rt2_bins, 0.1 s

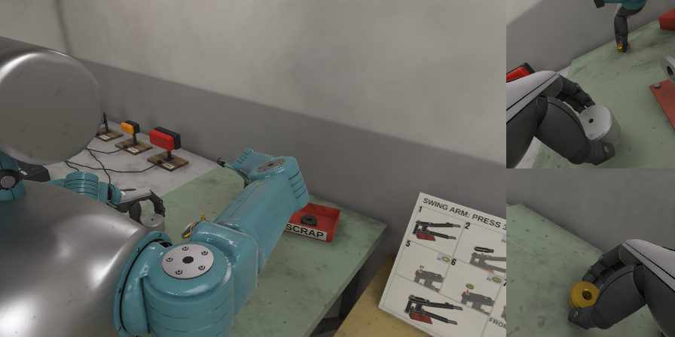R 749 -105 858, 16 27 -95, 94 -33 7, 39, tips 15 18 125, 21 71 126, 4 72 126. L 484 85 889, 17 -27 -95, -98 4 -18, 52, tips 16 -13 124, 21 -79 125, 4 -79 125. Base. Camera -172 -392 1460, 84 26 -47, 30 -95 1

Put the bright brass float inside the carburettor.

0 128 128 128 128 128 128 192 128 132 127 128 127 127 128 127 127 128 128 128 128 128 128 158 128 128 128 128 128 128 128 128 128 128 128 128
